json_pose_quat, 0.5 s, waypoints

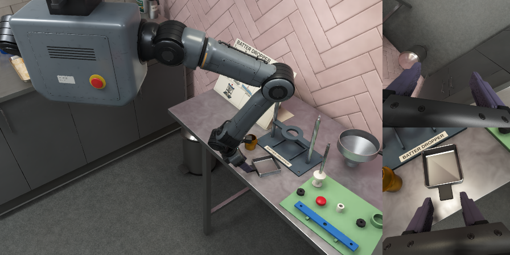R 157 -492 55, 24 -52 -82, -91 -42 0, 52. L 636 204 232, 0 0 -100, 0 100 0, 94. Base. Camera -885 -476 1159, 74 15 -66, 17 -99 -3
{"right": {"position": [0.157, -0.492, 0.055], "rotation": [0.163, 0.802, -0.515, 0.254], "gripper": 0.052}, "left": {"position": [0.636, 0.204, 0.232], "rotation": [0.000, 0.000, 1.000, 0.000], "gripper": 0.094}, "base": [0.000, 0.000, 0.000]}

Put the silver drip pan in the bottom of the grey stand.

{"right": {"position": [0.166, -0.514, 0.022], "rotation": [0.162, 0.803, -0.515, 0.253]}, "left": {"position": [0.636, 0.205, 0.232]}}
